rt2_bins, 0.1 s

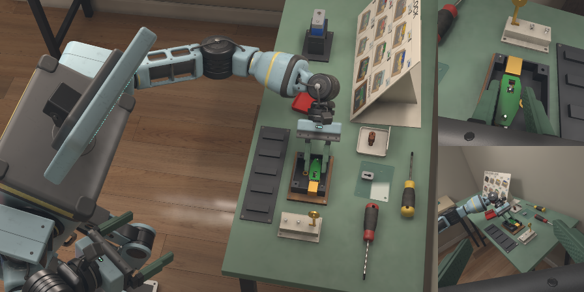R 403 -263 1255, 54 79 -29, 82 -57 -1, 110. L 662 191 886, 2 -76 -64, -100 -3 -1, 33. Base. Camera 765 -792 2355, -20 55 -81, 97 22 -9

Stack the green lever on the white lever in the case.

0 128 128 128 128 128 128 0 128 128 128 128 128 128 158 128 128 128
